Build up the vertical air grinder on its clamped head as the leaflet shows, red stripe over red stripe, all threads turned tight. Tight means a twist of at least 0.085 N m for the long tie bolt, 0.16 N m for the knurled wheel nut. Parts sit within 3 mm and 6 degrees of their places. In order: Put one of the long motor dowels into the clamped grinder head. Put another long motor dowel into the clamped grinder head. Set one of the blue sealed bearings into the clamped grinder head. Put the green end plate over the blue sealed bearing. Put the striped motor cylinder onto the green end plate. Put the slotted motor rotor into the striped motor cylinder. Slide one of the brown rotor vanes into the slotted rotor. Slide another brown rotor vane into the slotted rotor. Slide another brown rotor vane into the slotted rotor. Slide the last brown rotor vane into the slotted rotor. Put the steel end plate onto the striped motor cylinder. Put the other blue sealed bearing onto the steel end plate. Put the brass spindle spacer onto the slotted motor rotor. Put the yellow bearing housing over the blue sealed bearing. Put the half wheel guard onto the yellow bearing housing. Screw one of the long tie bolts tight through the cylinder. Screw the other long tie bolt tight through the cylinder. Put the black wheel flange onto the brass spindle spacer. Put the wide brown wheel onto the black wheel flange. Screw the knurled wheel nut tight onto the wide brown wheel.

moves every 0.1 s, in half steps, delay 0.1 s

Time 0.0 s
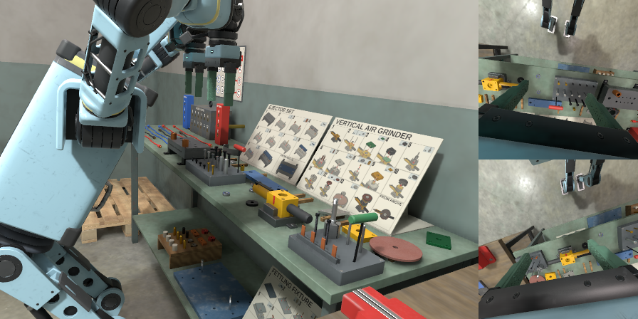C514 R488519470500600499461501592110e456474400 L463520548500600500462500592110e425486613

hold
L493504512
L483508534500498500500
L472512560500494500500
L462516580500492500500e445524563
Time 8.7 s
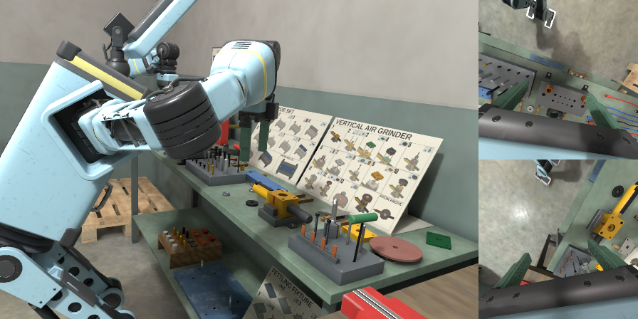C514 R511546452500600500538500592110e479519387 L427539623500600500443500582110e362520646

hold
hold
B504496501
B509490503
B514484506
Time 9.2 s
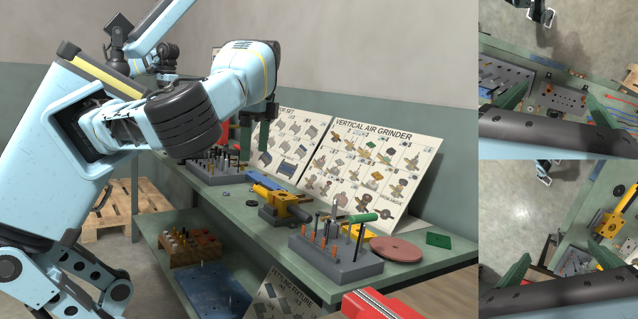C514 R511546452500600500538500592110e480519387 L427539623500600500443500582110e363520646

B519479507
B524474508
B527470510
B530468511
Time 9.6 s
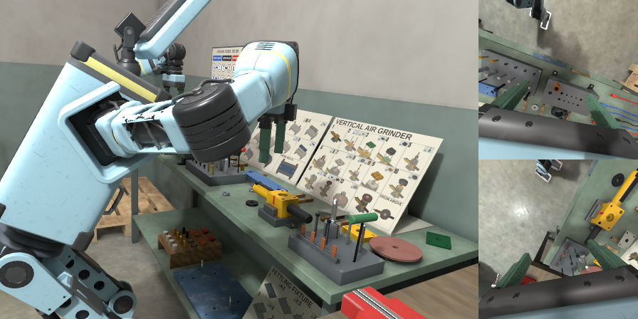C514 R523546449500600500536500593110e493519384 L436539619500600500441500581110e371520641

B531466512
B532465512
B532465512
B531467511
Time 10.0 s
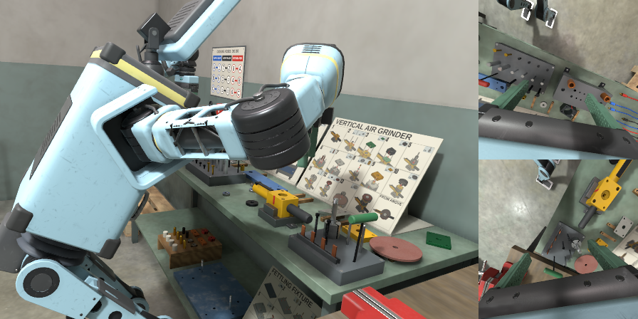C514 R543546446500600500533500594110e515519380 L450539612500600500438500579110e384520632

B528469510
B525472509
B521476508
B517481506
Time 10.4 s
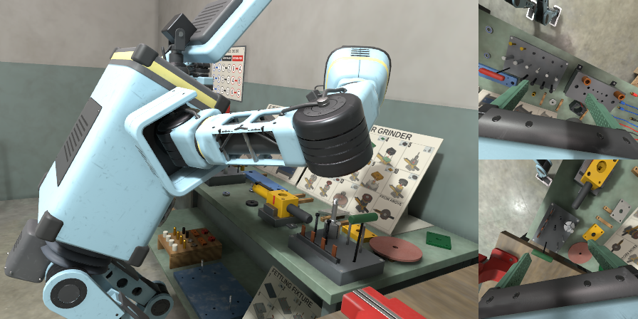C514 R562546443500600500530500595110e536519376 L464539606500600500436500577110e397520624

B512487504
B507493503
hold
hold
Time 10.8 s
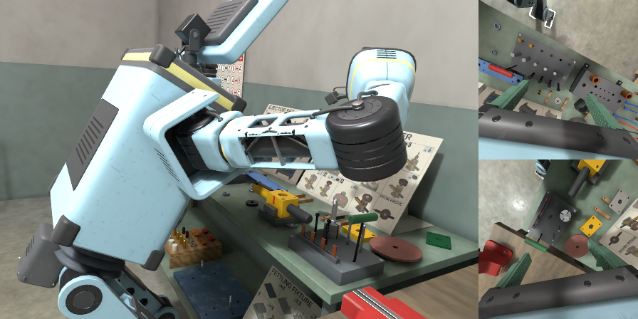C514 R570546442499600500529500596110e545519375 L470539604500600500435500576110e402520621

hold
hold
hold
hold
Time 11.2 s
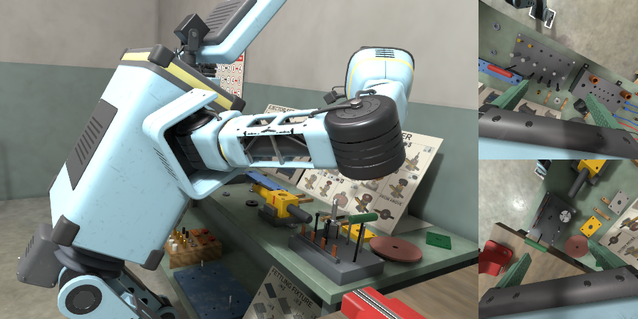C514 R570546442500600500529500596110e545519375 L469539604500600500435500576110e402520621

hold
R498520499500500500479
R498544499500500500460
R498568499500500500460
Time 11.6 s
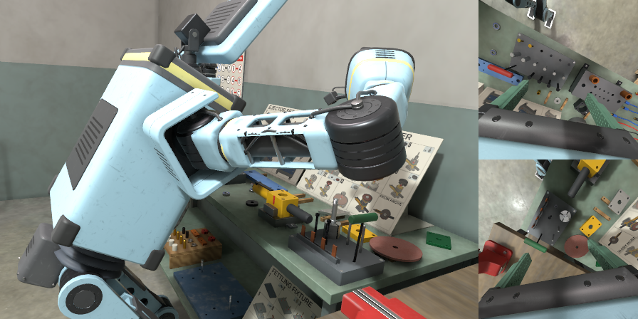C514 R570547442500600500529500596106e545519375 L469539604500600500435500576110e402520621

R498580499500500500460
R496578499500500500460
R496568499501502498460
R496550499501502498474
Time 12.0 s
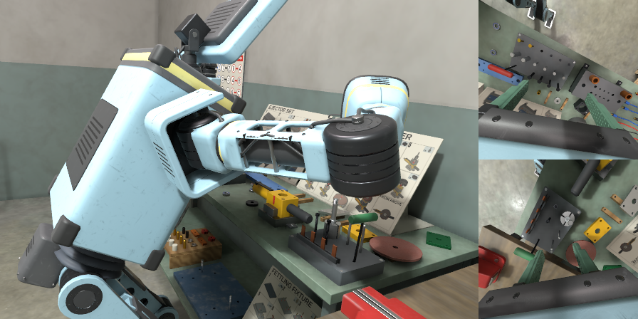C514 R569563442500600499529501596049e543525372 L469539604500600500435500576110e402520621

R496532499502500501500
R498516499
hold
hold
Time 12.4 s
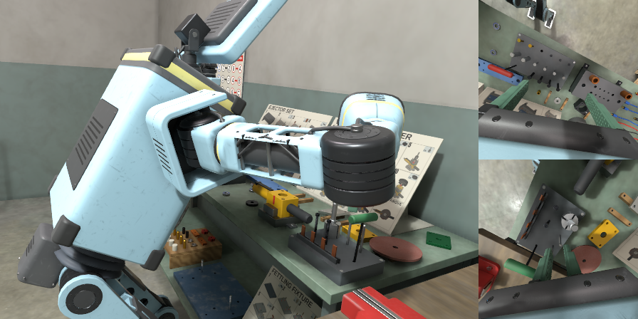C514 R568571442500600500529500596023e542528370 L469539604500600500435500576110e402520621

hold
R503518503
R504536506
R502542505
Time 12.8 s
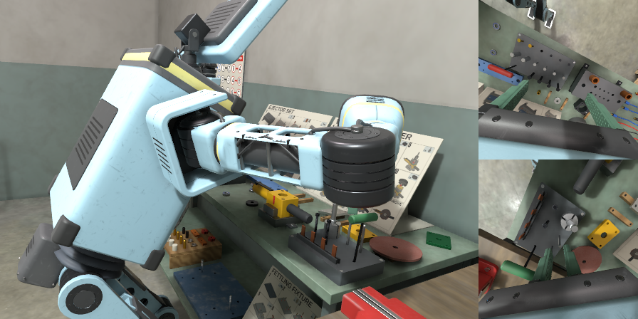C514 R569574442500600500529500596023e542528370 L469539604500600500435500576110e402520621

R501536503
R500532500
R500528500
R500516500
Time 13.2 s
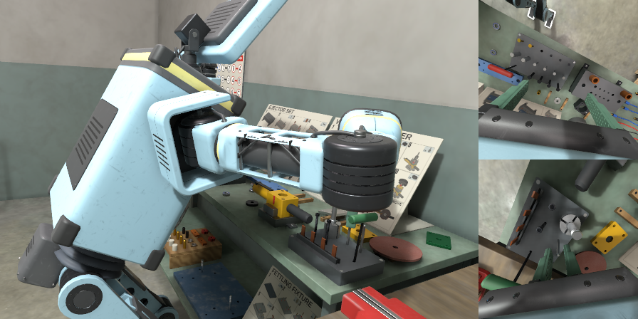C514 R569581443500600500529500596023e543530371 L469539604500600500435500576110e402520621

hold
R498500499
hold
R500500500498500499478
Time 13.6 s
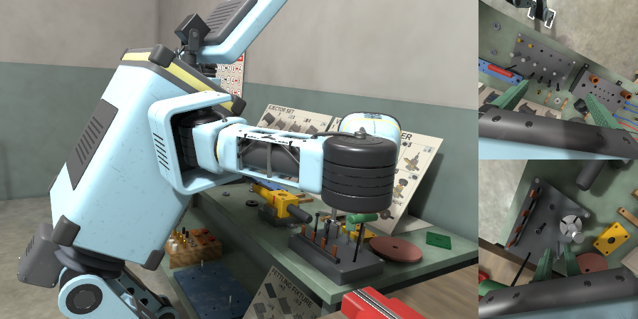C514 R569583443500600500529500596023e542530371 L469539604500600500435500576110e402520621

hold
hold
hold
hold
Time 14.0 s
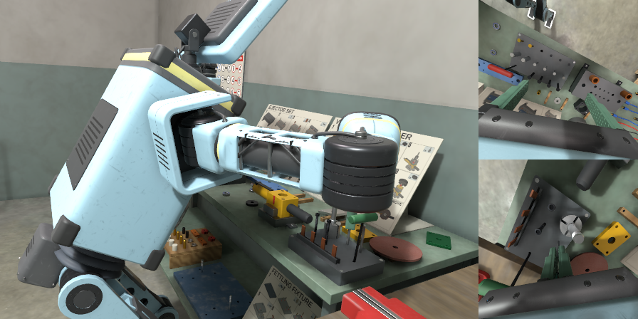C514 R569583443500600500529500596005e543530371 L469539604500600500435500576110e402520621

hold
R500480500e500488500 Le500500500
R500458500
R500442500
R500434500
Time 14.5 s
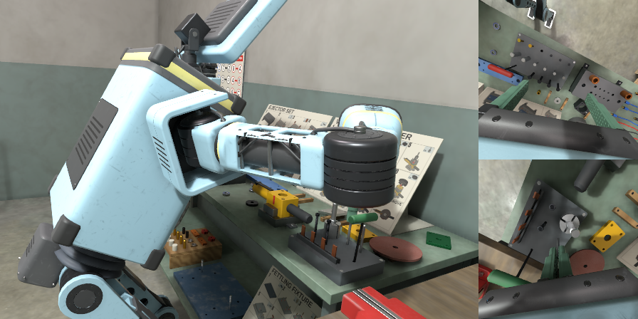C514 R569577443500600500529500596005e543528371 L469539604500600500435500576110e402520621

R500416500
R499402502
R493400514e515464523
R483408530e520452533
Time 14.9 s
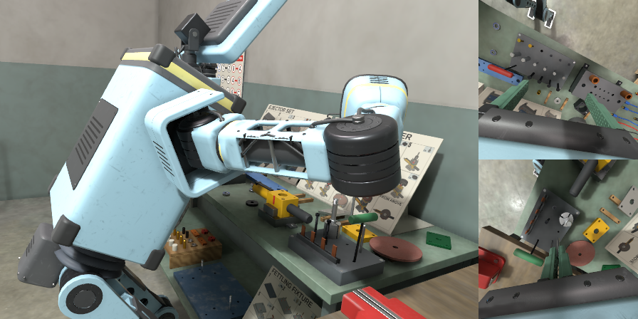C514 R569558443500600500529500596005e544524373 L469539604500600500435500576110e402520621

R467432556
R455460577
R449484588
R445496591e532460569
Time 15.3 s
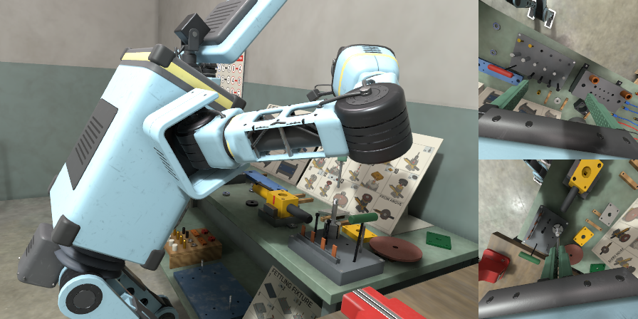C514 R561545456500600499529501596005e550514382 L469539604500600500435500576110e402520621

R445502591e529460577
R445504591503498499500e526464580
R449520588e524472581
R454538579
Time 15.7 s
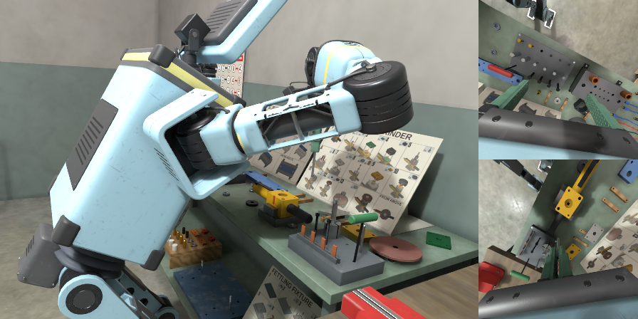C514 R549546476501600500528500596005e557506399 L469540604500600500435500576110e402520621

R467558554
R483572530
R494562511
R499542502
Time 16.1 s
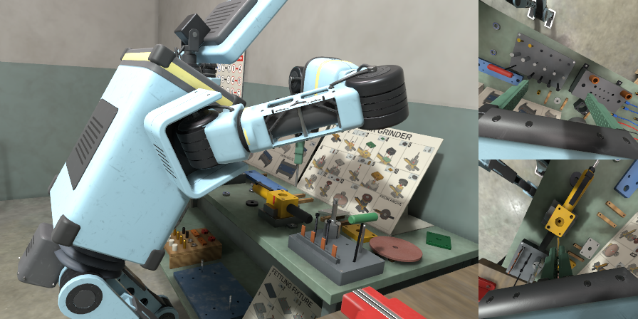C514 R543559486500600500528500596005e561506412 L469540604500600500435500576110e402520621

R500522500
hold
hold
hold
R503504503
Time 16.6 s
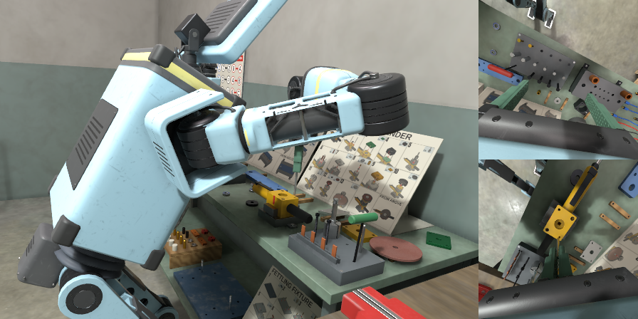C514 R543563487500600500528500596005e562509412 L469539604500600500435500576110e402520621

R504510506501500498500e499496508
hold
hold
R500500500500500500500
